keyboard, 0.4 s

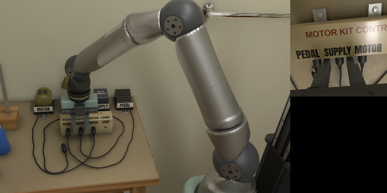R -165 654 823, 0 100 0, 98 0 20, 27. Camera 701, 4 53 85, 100 -8 0

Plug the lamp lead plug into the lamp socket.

> a37 r9 s46 e1 x3
